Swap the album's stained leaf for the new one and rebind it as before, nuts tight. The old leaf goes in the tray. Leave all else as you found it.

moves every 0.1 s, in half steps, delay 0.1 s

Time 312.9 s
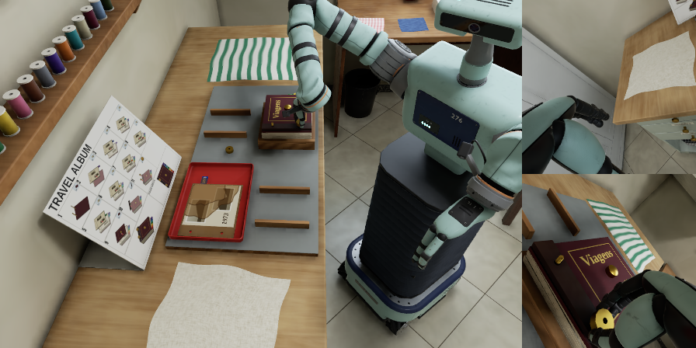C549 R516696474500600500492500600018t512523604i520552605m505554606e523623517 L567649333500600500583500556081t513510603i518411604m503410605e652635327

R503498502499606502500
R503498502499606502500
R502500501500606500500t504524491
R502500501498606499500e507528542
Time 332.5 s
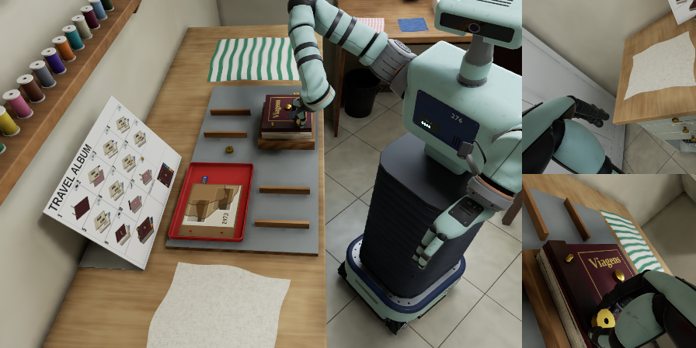C549 R516697474500600500478500597017t513524604i520553605m505556605e522625518 L567649333500600500583500556081t513510603i518411604m503410605e652635327

R502498501500604500500m500488495
R502498501500604500500t502522492i498489496
R502498501500604500500
R503498500500606500500
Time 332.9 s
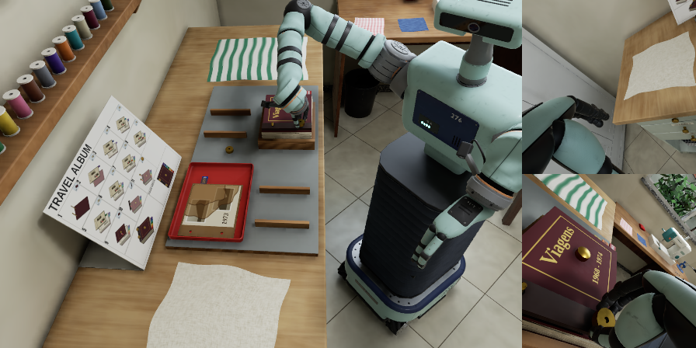C549 R516697474500600500563500578017t513525604i521553605m506557605e520634522 L567649333500600500583500556081t513510603i518411604m503410605e652635327

R503498500499606502500e514524546
R502498501499606502500
R503498500499606502500
R503498500499606502500
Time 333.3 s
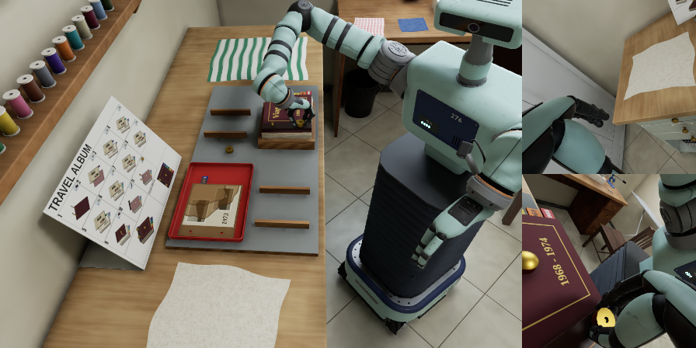C549 R516697474500600501599500517017t513525604i521553605m506556605e523638531 L567649333500600500583500556081t513510603i518411604m503410605e652635327

R500498500497606500500
R500498500497606500500
R500498500499606502500
R500498500500606500500
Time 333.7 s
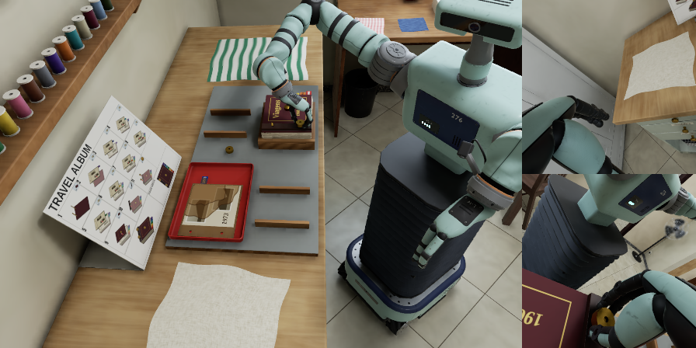C549 R517697474500600501573501432017t514525604i521553605m506556605e538640550 L567649333500600500583500556081t513510603i518411604m503410605e652635327

R500498500499606502500
R500498500499604502500e568506546
R500498500499606502500
R500498500499580502500
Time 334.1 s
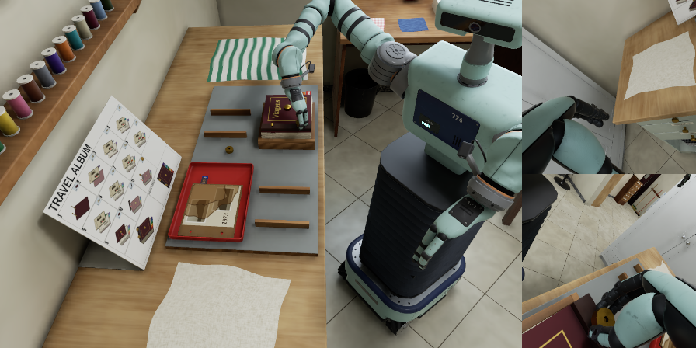C549 R517697474500600501500501400017t514525604i521553605m506556605e552640559 L567649333500600500583500556081t513510603i518411604m503410605e652635327

R500496500496536502500
R500496500499508502500
hold
hold
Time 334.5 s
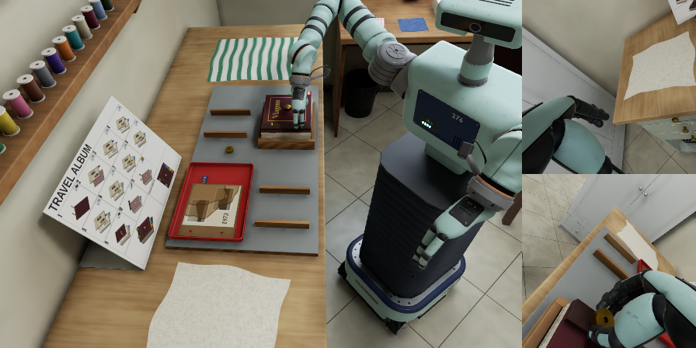C549 R517697474500600500473500404017t514525604i521553605m506556605e555640560 L567649333500600500583500556081t513510603i518411604m503410605e652635327

R502498501500500500500
hold
hold
hold
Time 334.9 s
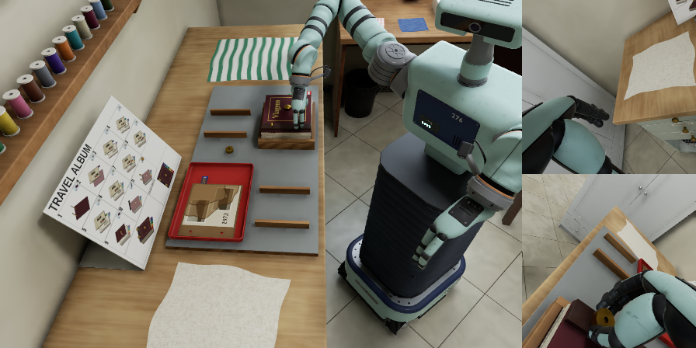C549 R517697474501600500472500404017t514525604i521553605m506556605e555640560 L567649333500600500583500556081t513510603i518411604m503410605e652635327

R502498501500500500500
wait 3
R500498500502498501500t500516495i498492498m499492497
R499496502500496503500t500505499i499498499m500497499
R499496502500494503500t500499500i500501500m500501500
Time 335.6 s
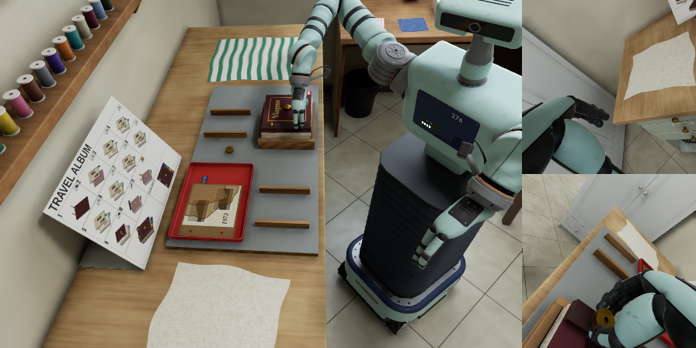C549 R517697474501600500473500404017t514524604i521553605m506556605e555640560 L567649333500600500583500556081t513510603i518411604m503410605e652635327

R499498502500490500500t500499500i500501500m500501500
R500498500500478500500t499499500i500501500m500502500
R502498501500462500500t499498500i500502500m500503500
R502498501500434500500t499494500i500507500m500506500
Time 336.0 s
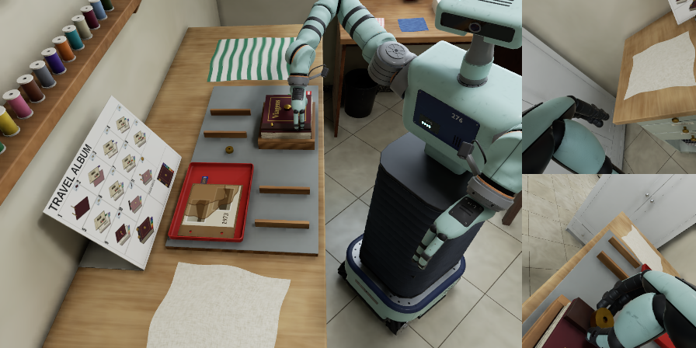C549 R516697474500600500482500402022t515522605i521555605m506557605e554640560 L567649333500600500583500556081t513510603i518411604m503410605e652635327

R502498501500408500500t498492499i499508500
R502498501500396500500t499495500i499506500
R502496501500392500500t499498500
R503496500502390501500
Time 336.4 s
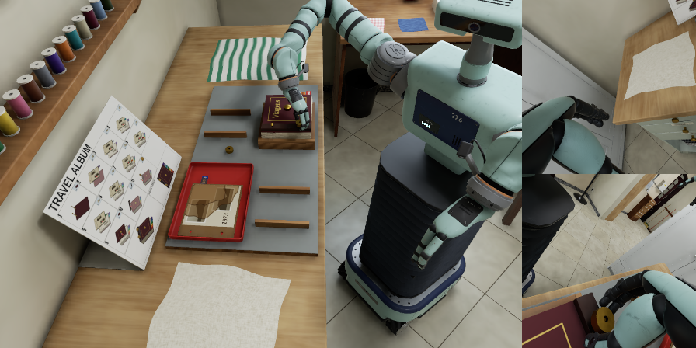C549 R516697474500600500554500416035t513515604i520563605m506563605e539640551 L567649333500600500583500556081t513510603i518411604m503410605e652635327

R503498500502392501500
R503498500503394500500e436496428
R504498501503392500500
R503496500502392501500
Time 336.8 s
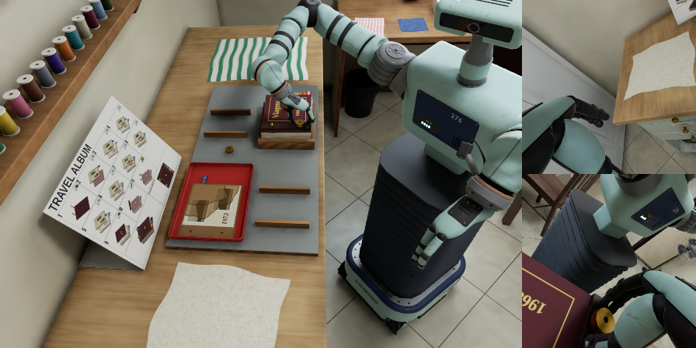C549 R516697474500600499599500483035t513515605i520564605m506563605e525639536 L567649333500600500583500556081t513510603i518411604m503410605e652635327

R503498500502392501500
R502498501503392502500e473476434
R502496501502392504500
R502496501500392503500
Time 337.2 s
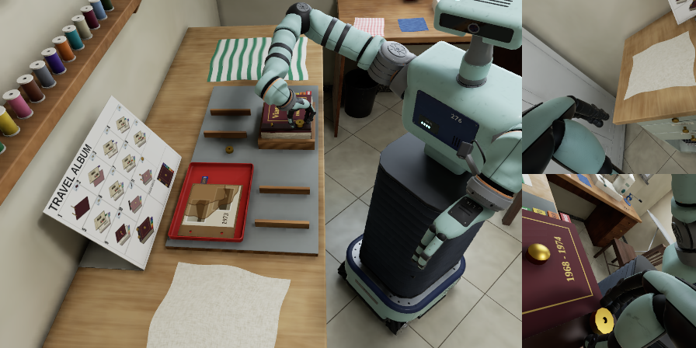C549 R516697474501600499585500553035t513515605i520564605m506563605e520637526 L567649333500600500583500556081t513510603i518411604m503410605e652635327

R503498502502392501500
R503498502502392501500
R502496501502392501500
R502496501502394501500
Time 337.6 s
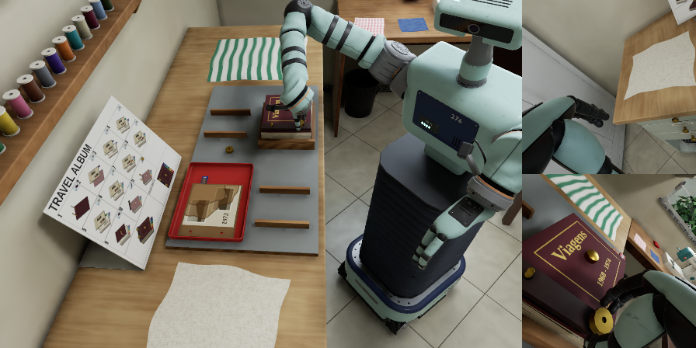C549 R517697474500600500518500598035t513515605i520564605m506563605e520630519 L567649333500600500583500556081t513510603i518411604m503410605e652635327

R502496501499400502500
R502496501500440500500
R502498501500480500500
hold
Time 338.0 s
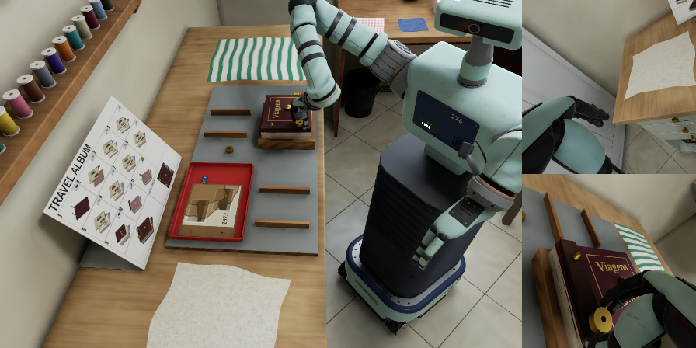C549 R517696474500600500451500587035t513515605i520564605m506563605e523626521 L567649333500600500583500556081t513510603i518411604m503410605e652635327

hold
R502496501
hold
Rt500506500i500495500m500495500
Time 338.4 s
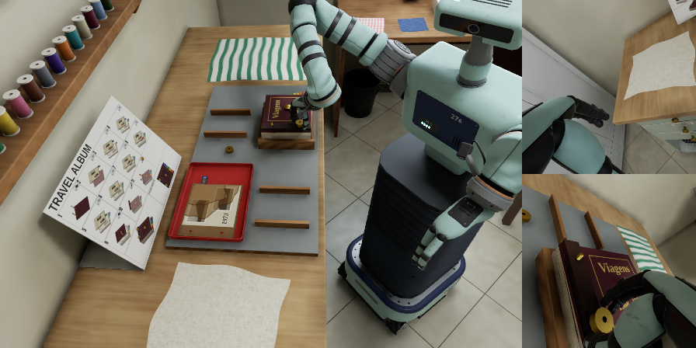C549 R516696474500600500451500587035t513515605i520564605m506563605e523626521 L567649333500600500583500556081t513510603i518411604m503410605e652635327

hold
Ri500495500m500495500
Rt500505500i500495500m500495500
Rt500504500i500495500m500495500
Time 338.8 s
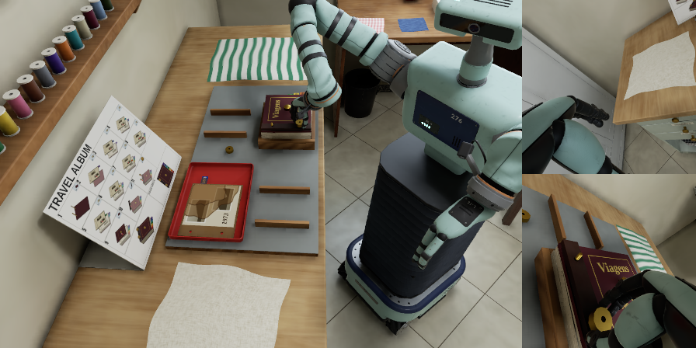C549 R517696474500600500451500587025t513521605i520558605m506558605e523626521 L567649333500600500583500556081t513510603i518411604m503410605e652635327

Rt500502500i500495500m500495500
Rt500505499i499498499m500498499
Rt501514496i499494498m499494497
Rt502523492i498490497m499491496
Rt502524491i498489497m499490496
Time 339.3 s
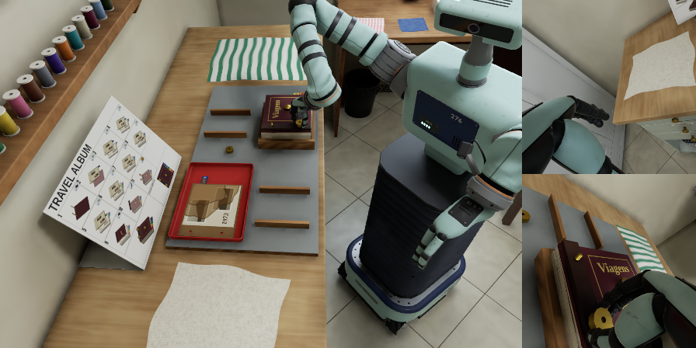C549 R516696474500600500451500587020t513523605i520556605m506556605e523626521 L567649333500600500583500556081t513510603i518411604m503410605e652635327

R502498501500512500500t502524491i498488496m500488495
R502498504500536500500
R502496504500562500500
R502498501500586500500
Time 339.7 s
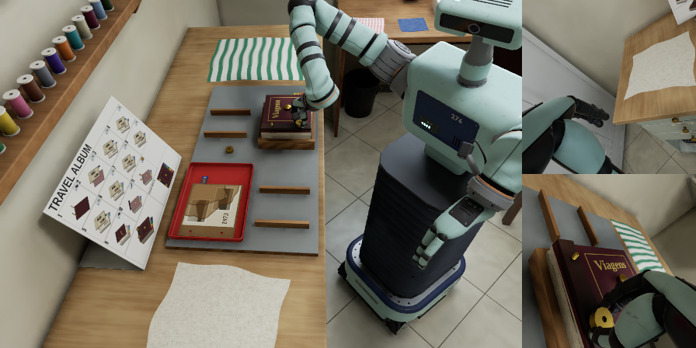C549 R516697474500600500463500593018t513524604i520555605m506555605e522626520 L567649333500600500583500556081t513510603i518411604m503410605e652635327

R502498501500602500500
R502498501500606500500e489524505
R503498502499606502500
R503498502499606502500
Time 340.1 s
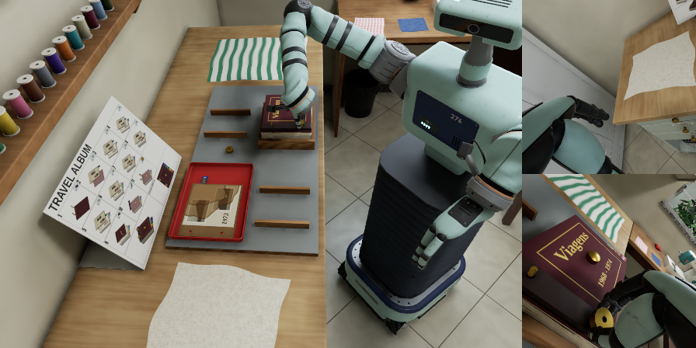C549 R516697474500600500545500589018t513524604i520555605m506555605e519633521 L567649333500600500583500556081t513510603i518411604m503410605e652635327

R502498501500606500500
R503498502500606500500
R503498502500606500500
R503498502500606500500
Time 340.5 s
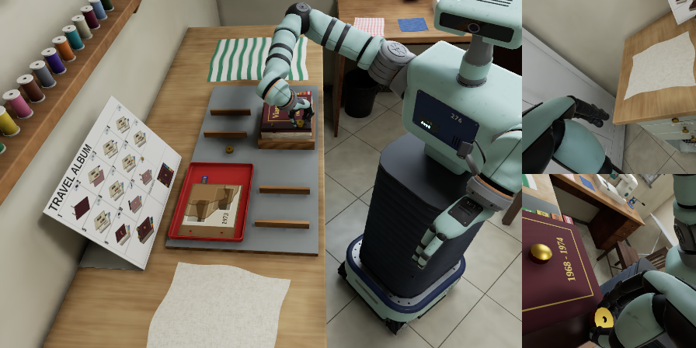C549 R516697474500600500596500527018t513524604i520555605m506555605e523639532 L567649333500600500583500556081t513510603i518411604m503410605e652635327

R503498502499606502500
R503498502499606502500
R503498502497606500500
R502498501497606500500
